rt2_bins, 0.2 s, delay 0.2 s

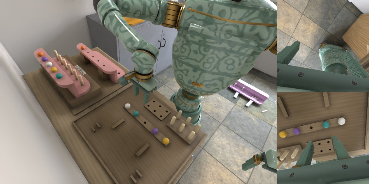R 414 -222 166, 0 -1 -100, -36 -93 1, 46. L 498 278 111, 0 0 -100, 0 -100 0, 110. Base. Camera 797 -83 638, -63 -25 -74, -42 91 5

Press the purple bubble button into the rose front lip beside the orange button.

0 141 154 106 128 128 128 148 128 128 128 128 128 128 0 128 128 128
